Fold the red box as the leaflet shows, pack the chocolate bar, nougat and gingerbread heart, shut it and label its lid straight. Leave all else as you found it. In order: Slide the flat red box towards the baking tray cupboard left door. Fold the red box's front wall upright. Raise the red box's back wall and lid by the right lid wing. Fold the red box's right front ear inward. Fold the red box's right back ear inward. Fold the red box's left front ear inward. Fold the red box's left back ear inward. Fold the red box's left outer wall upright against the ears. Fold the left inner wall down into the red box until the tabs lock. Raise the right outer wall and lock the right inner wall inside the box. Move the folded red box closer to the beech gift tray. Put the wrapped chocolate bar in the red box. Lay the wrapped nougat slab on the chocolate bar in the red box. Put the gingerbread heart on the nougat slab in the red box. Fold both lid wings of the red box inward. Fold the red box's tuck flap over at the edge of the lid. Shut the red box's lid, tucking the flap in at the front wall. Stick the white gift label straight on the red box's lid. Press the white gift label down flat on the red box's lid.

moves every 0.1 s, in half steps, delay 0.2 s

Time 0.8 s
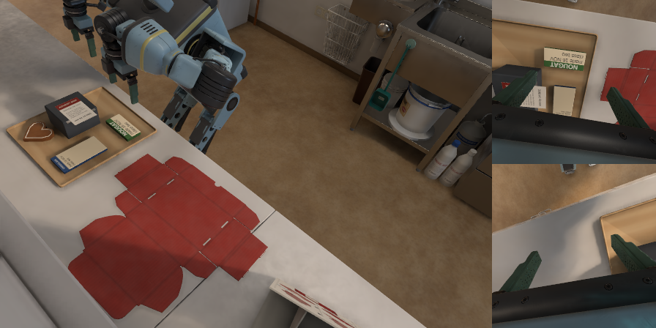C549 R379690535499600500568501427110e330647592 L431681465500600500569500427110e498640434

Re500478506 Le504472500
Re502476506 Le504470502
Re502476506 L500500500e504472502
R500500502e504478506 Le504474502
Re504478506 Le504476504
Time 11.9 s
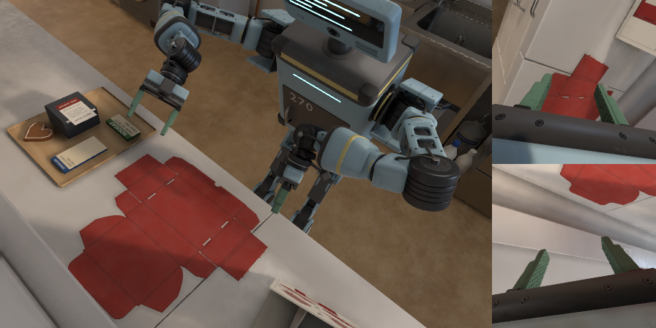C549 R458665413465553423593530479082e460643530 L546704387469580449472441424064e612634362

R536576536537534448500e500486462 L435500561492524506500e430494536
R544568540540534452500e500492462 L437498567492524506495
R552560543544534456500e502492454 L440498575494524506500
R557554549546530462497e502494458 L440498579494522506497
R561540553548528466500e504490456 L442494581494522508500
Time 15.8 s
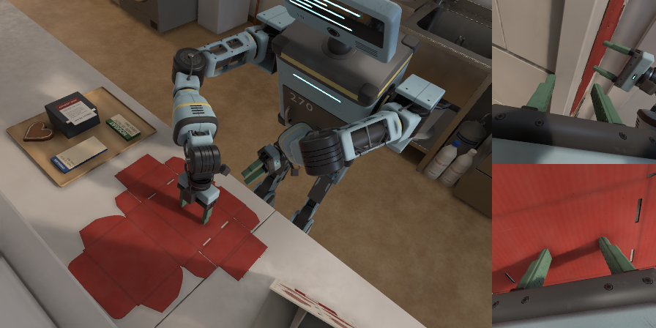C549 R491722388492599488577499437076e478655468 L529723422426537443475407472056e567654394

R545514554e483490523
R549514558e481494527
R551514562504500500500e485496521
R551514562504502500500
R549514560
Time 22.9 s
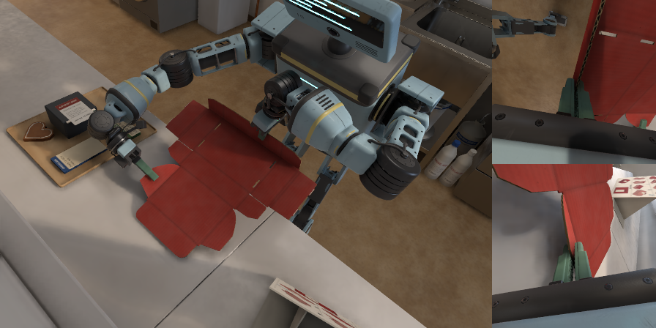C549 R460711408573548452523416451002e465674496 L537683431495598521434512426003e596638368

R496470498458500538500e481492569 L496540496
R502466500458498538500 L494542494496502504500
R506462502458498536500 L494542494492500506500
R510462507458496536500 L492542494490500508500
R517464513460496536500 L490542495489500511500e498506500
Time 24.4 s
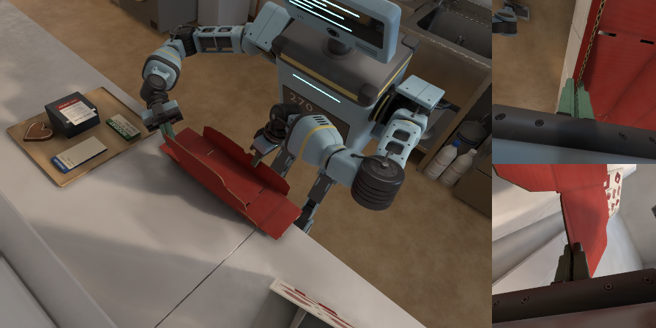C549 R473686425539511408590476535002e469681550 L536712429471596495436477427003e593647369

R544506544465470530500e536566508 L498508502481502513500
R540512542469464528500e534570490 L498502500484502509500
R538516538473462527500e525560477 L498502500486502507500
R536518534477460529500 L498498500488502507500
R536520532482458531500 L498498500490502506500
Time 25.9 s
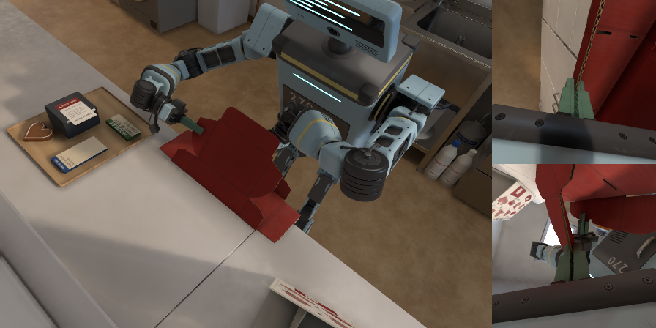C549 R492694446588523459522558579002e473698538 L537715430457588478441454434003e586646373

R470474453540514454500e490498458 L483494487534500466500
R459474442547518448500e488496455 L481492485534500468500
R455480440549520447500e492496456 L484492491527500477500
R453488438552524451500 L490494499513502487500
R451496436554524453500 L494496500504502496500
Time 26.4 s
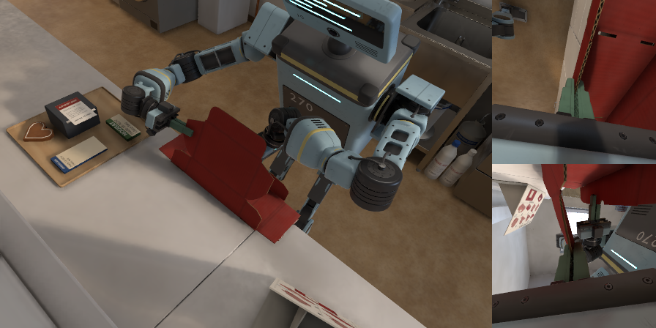C549 R482688435587505451547520586002e471697529 L535714427479598502435487425003e594648368

R451508434554524455500
R453514438552522459500
R466516452543516470500
R478512469529510479500e493490482
R491508482e496492492
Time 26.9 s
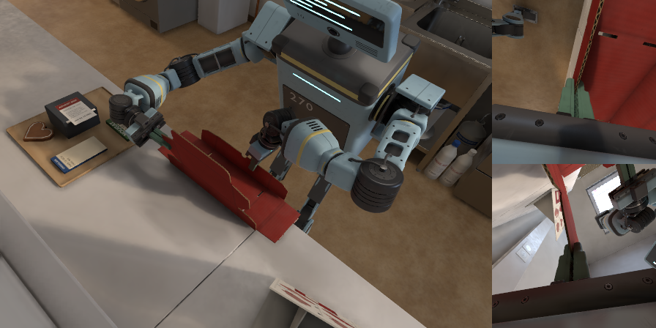C549 R469688420576500435561466572002e470695520 L534714427481598504435490425003e594649368

hold
R502502498502500496500
L498498502500504500500
R504500498502500496510
R504500498500500498506
R502502498500500498513 L498500500502502500500
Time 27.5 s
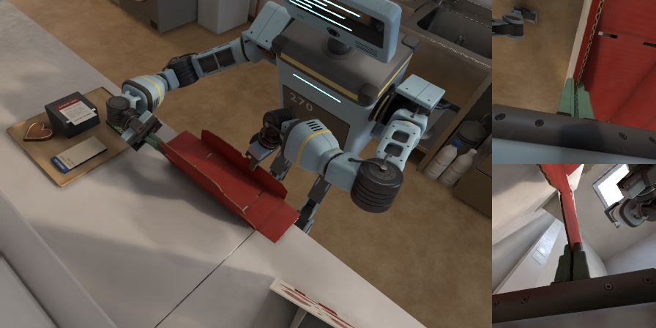C549 R468689418575501433561459568007e469694519 L534714427481598504435490425003e594649368

R500502500 L498500498504500498500
R500502500502500498521 L498500498506500496500
L498500498506500496500
R493500510 L498502498506500496500
R466502544504502500500e501502522
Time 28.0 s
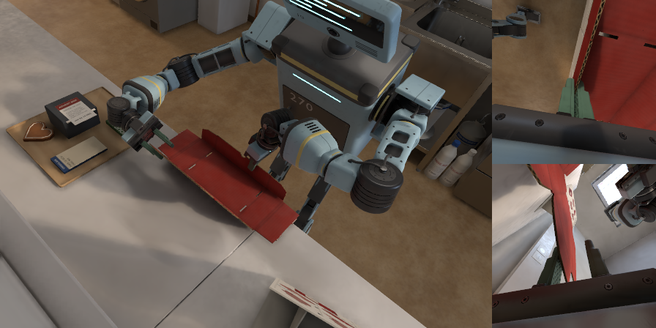C549 R468689418575500433560458567035e469694519 L534714427483598507434494425003e594650368

R448508579512506499486e499496552 L500500500502500498500
R473518593532514498500
R512526589550522497474
R536532588562526499500
R545536590568528499491
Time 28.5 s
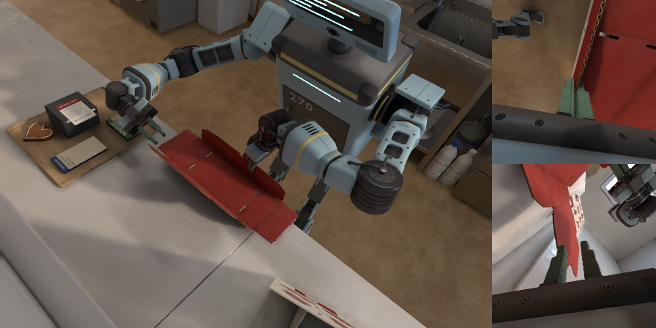C549 R463693436568515428566444550009e469690540 L533714427485598509434496425003e594650368

R550540588570530498500
R556544587570530496500
R566548585568530497500
R574554580568530499500
R580556576568528499500
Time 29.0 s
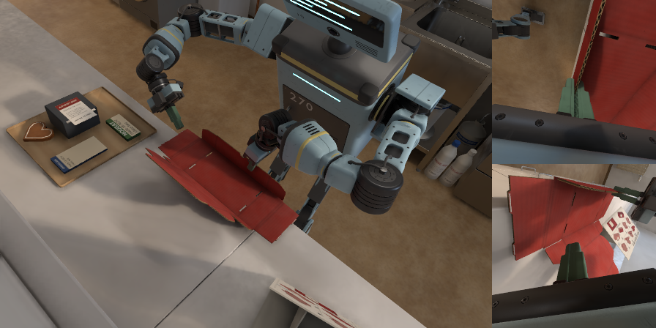C549 R477705460548559435570429488000e474662568 L534714427485598509433496425003e594650368

R579554564564526497500
R573542516542518498500
R558530467516508499500
R515514445e477578449
R475504443
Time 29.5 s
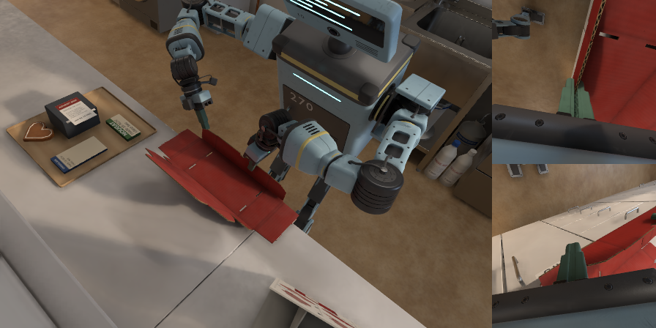C549 R497717468539582458563443447000e473664568 L534714427485598509433496425003e594650368

R467500440
R479500435
R499502432
R519502435
R539500446
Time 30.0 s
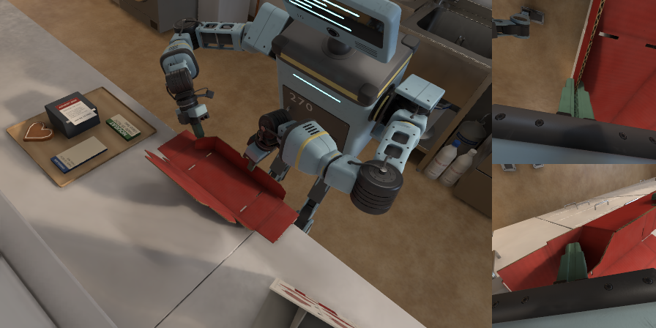C549 R493718452540582458563443447000e469680551 L533714427484598508434496425003e594650368

R552498459
R563498479
R564500495
R542500502
R508500498
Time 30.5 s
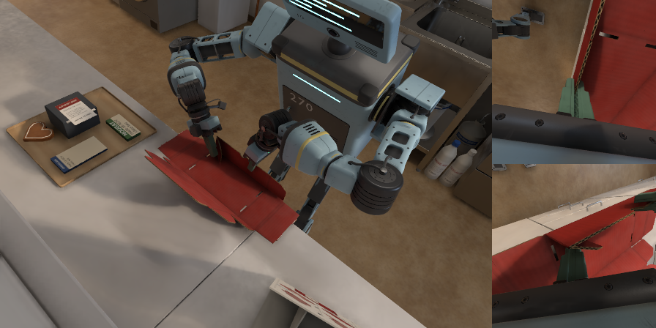C549 R505718443539582458563443447000e468687540 L534714427485598509434496425003e594650367

R451494478
R402490465502500500500
R379490484
R375496514
R373498526
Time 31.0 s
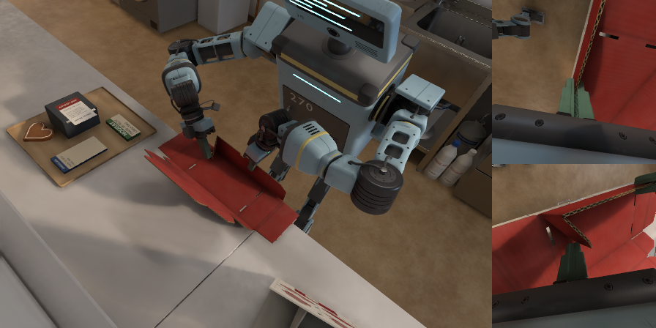C549 R491716439540582459563443447000e467687537 L534714427485598509433496425003e594650368

R377500520
R398502509
R430502502500500500500
R466500498
R490500499
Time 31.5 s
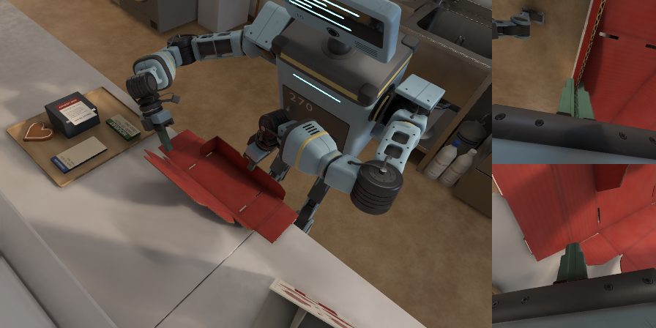C549 R463716443540582458562443447000e466684537 L534714427485598509433496425003e594650367

R500500500
hold
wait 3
L502502500
Le500494500
Re498492502
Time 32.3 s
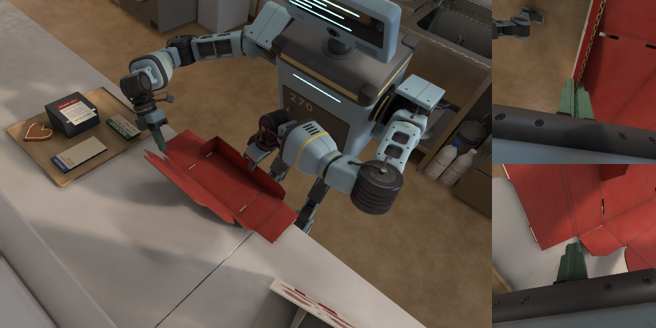C549 R461716443539582458562443447000e466684537 L534714427485598509433496425003e594650367

hold
hold
R487502483
R470498459
R453498432 L498502500
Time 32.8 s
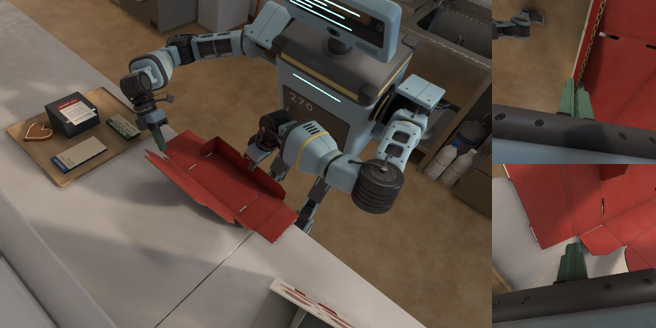C549 R460716441539582458562443447000e465683535 L534714427485598509434496425003e594649368

R450498414
R492506420 L500504500
R537514440
R556512491498502504500
R550502540498504506500
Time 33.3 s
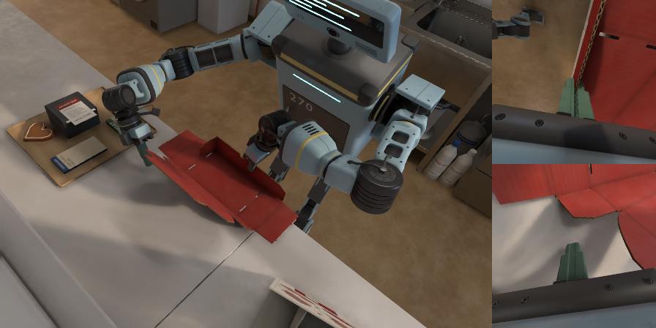C549 R456717423540582459562443447000e465685515 L534715427485598509433496425003e594650368

R543496562496504506500
R545496560496502506500e500488584
R554492545496502508500
R565484527497502510500
R570482502495504512500
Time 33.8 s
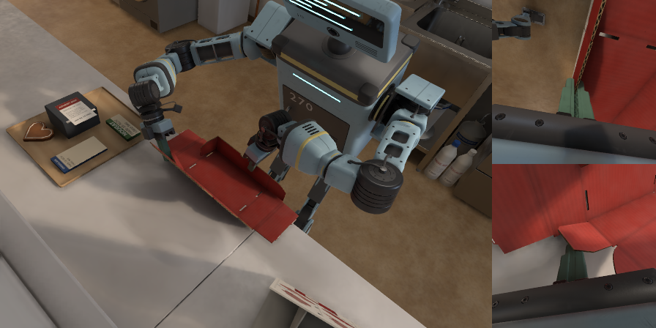C549 R468716434534583456564445446000e466685531 L534715427485598509433496426003e594650368

R569488483495504514500
R560500463495504514500
R549510447493504514500
R531522438493504516500
R515526439493504516500
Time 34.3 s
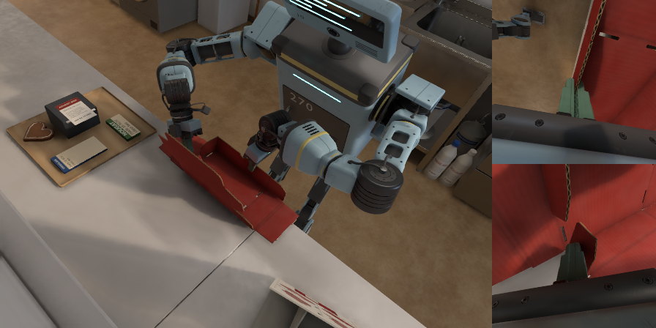C549 R486715429520584450569452446000e466687531 L534715427485598509434496425003e594650368

R506518460
R504502492
R516474535500498502500
R529452567502492504511
R525444563504476510500
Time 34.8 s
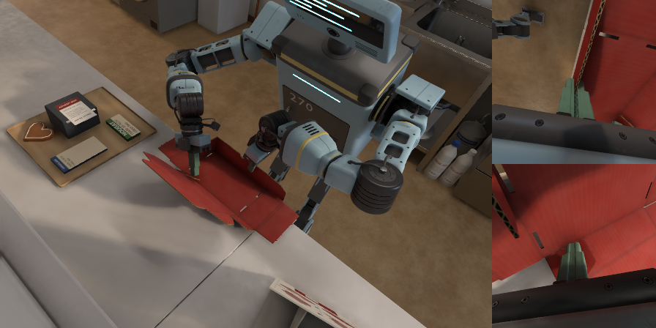C549 R489717422513584447572455447000e467691524 L534715427485598509434496425003e594650368

R510452542511456515523
R499456524513442519500
R495462514515436519511
R489470511515434521500
R484478507515434521512
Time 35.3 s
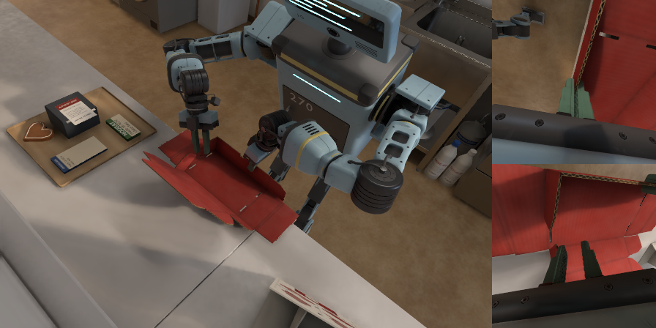C549 R493703435518590461593471478034e463681526 L534715427485598509433496425003e594650368

R480488499515434521500
R478494493515434523511
R476500491515436523500e497472448
R473502489515436521511e496458456
R471504487515436521500e496448460
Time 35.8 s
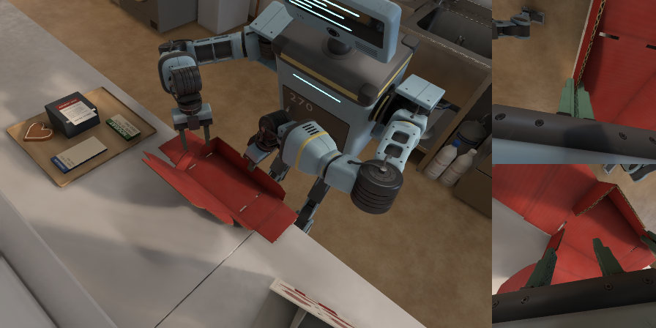C549 R487700434515598485594491534057e462675512 L534715427485598509433496425003e594650368

R471504489513438521505e496444466
R478504491511452517500e499458474
R486506495507468512500e499472486
R496522498502484506500e498484498
R504538504e498502508
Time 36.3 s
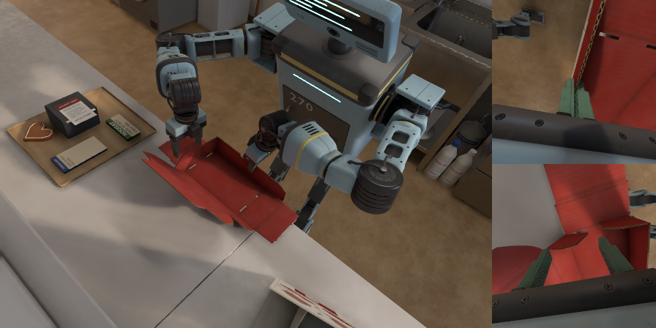C549 R481702432502600501568498573073e461663504 L534715427485598509433496425003e594649368

R513530515
R523512527
R530508533
R530512535
R527516529
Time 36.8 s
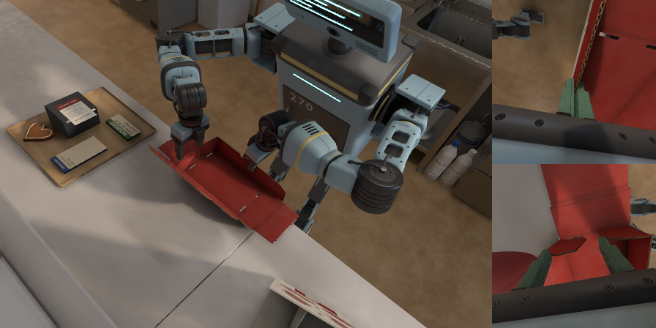C549 R485707436500600500567500574073e461664508 L534715427484598509433496425003e594649368

R527520521
R524518507
R522516495
R520518491 L498498500502500500500
R516520493
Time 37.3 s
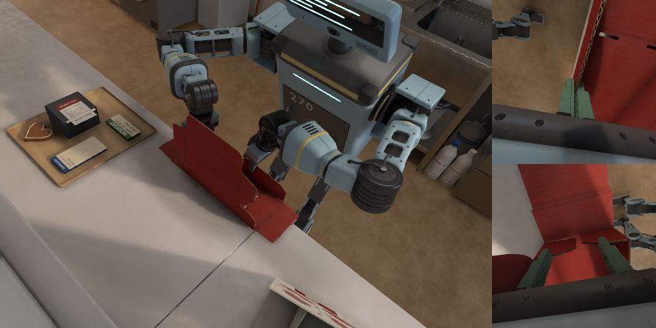C549 R490708440500600500567501574072e461665510 L534715427485599508433496425003e594650368

hold
hold
hold
L498498498498500502510
L498498498500500502504
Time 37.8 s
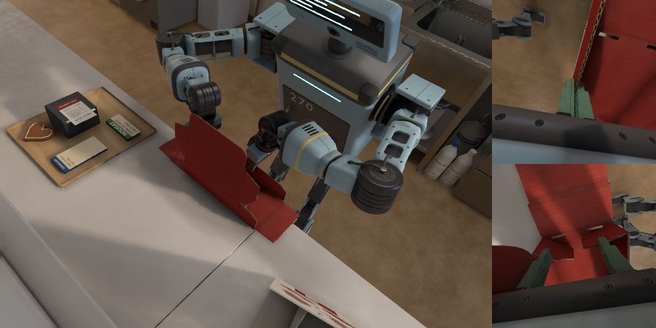C549 R492708439500600500567500574073e461665508 L534715427485598509434497425003e594650368

L500500500500500500505
L500500500
hold
hold
L500500498500500500511
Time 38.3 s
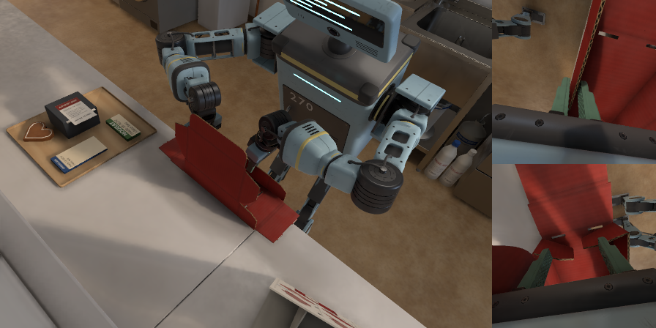C549 R492708439500600500567500574073e461665508 L534715427485598509434497425014e594650368

hold
L500494498
L506460494
L521428485502500500482
L565440473512492495500
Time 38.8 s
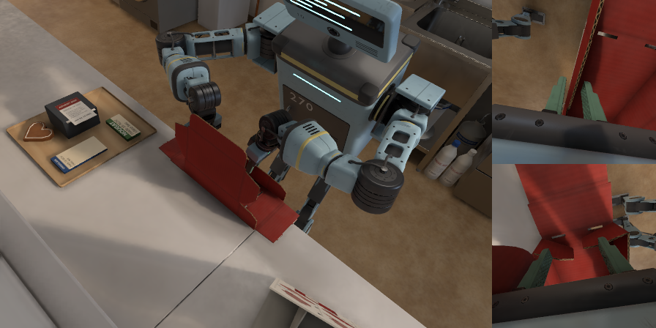C549 R492708438500600500567500574073e461665508 L534711427485598509434497425025e595648367

L604476461526484493475e623506446
L614512448534482498500
L601534443536482506500
L572562456526488507500
L539580472512492501500
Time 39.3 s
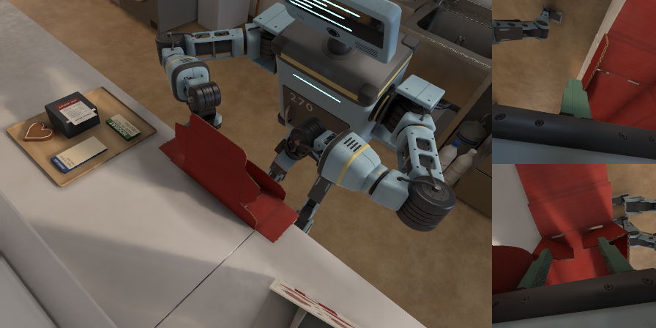C549 R492708438500600500567500574073e461666508 L558707416482594529443514419000e629652356

L496556468506488498500e520526503
L466524452504480496500
L447504451504472494500
L440502461504468492500
L431500479504462492500
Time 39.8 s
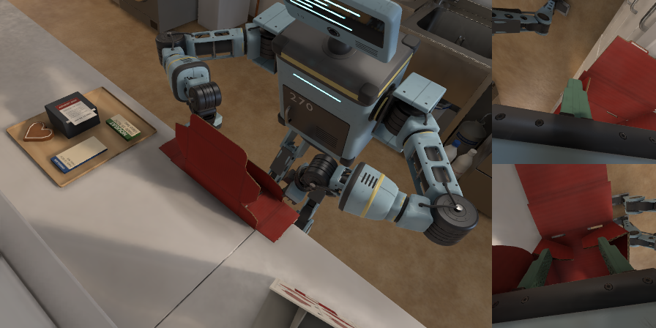C549 R493708438500600500567500574073e461665508 L557718406478592533457521412000e637660355

L428498498506458492500
L433498521506456492500e432492507
L444500543506456492500e432490511
L459500560508452492500
L475500565507452490500
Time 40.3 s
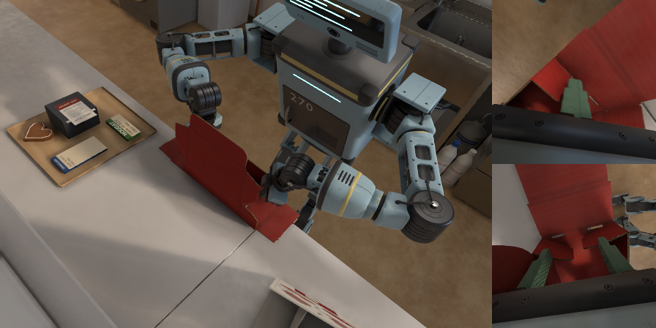C549 R493708438500600500567500574073e461665508 L541718406475592529490527404000e625659356

L490500547506468494500
L495498512502486498500
L488494453502496500500
L479490401504498502500
L502490376516490507500e585510482
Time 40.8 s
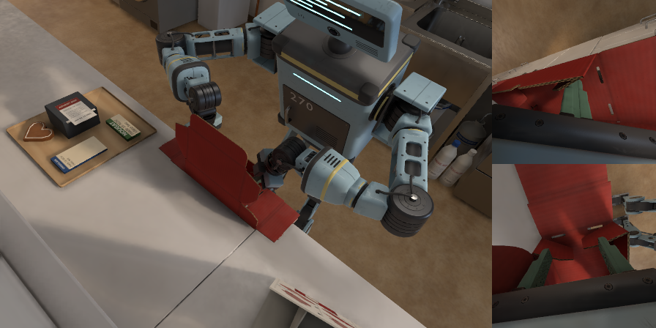C549 R493708438500600500567500574073e461665508 L535717413472593525519531407000e615659359

L534494376529482515500e621522482
L546500376535476518500e632534491
L536500374537474518500e606536503
L494496384529480515500e538526504
L451496408516488509500
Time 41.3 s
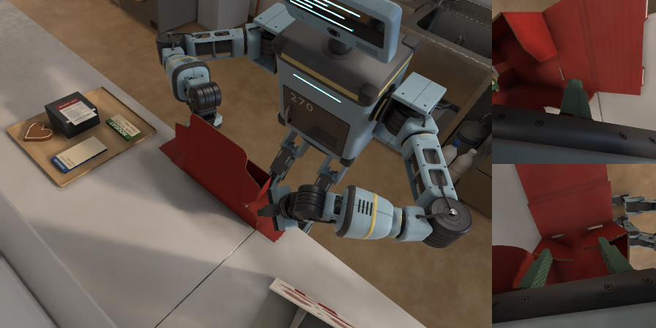C549 R493708438500600500567500574073e461665508 L542716380456580541528556422000e642665356

L428504468
L431514527
L473514557492494496500
L521504559486486495500e526472495
L539498562480480493500
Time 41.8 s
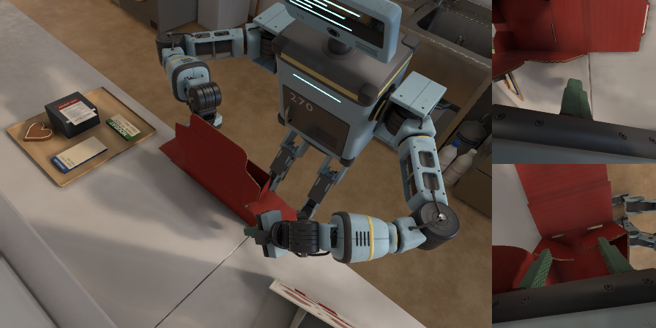C549 R493708438500600500567500574073e461665508 L530717375450576542531561427000e633668356

L531498569476478491500
L508498572473476489500
L486498571471474489500
L461498560471472489500
L444498549469470488500
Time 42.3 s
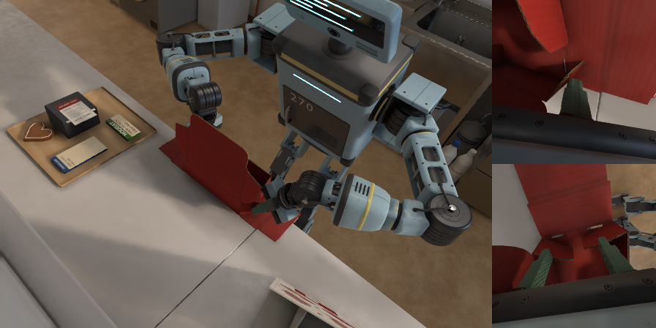C549 R493708438500600500567500575073e461665508 L535717392451586512551540424000e631659356

L431498527469470490500
L428498510471472489500e376478544
L452500498482482493500
L484496499
L531478510504500500500
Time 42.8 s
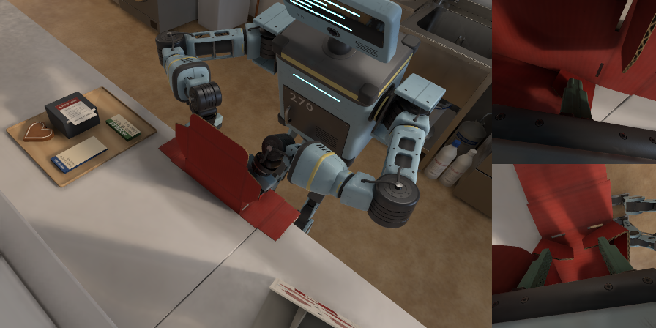C549 R493708438500600499567500574073e461665508 L520716399460589479571516431000e601654364

L569452523510502501500
L589440512528506501500e602478463
L596442491546510502500e650492458
L601466473554512503500e677516469
L604492465552512505500e686534487
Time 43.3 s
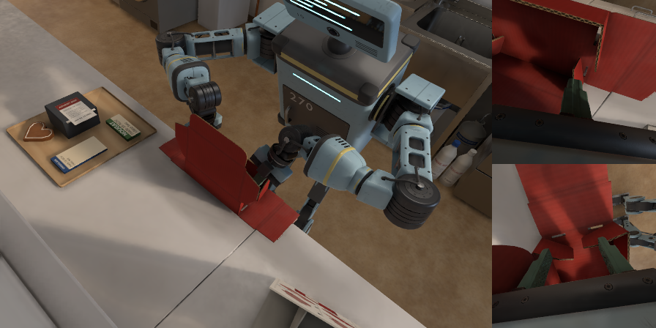C549 R493708439500600500567500574073e461665508 L537704401459591497569529433000e621650357

L608514461548512508500e681542509
L606526459543510510500e668538528
L598542457532506508500e640532539
L588556458522504507500e608522541
L568554467512502505500
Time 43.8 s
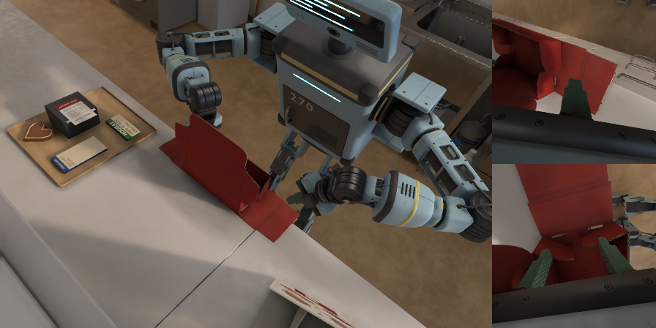C549 R493708439500600500567500574073e461665508 L565708391454580537559559446000e666660360

L545542478
L521522487502502500500
hold
L498502498500500500500
hold
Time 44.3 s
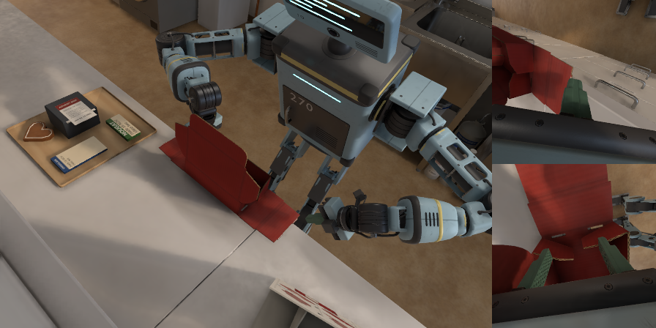C549 R493708439500600500567500574073e461666508 L576717386452576543557564449000e677661366

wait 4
L498500498
hold
hold
hold
L498514502500498500500
R502518502502498498496 L498532504500494500500
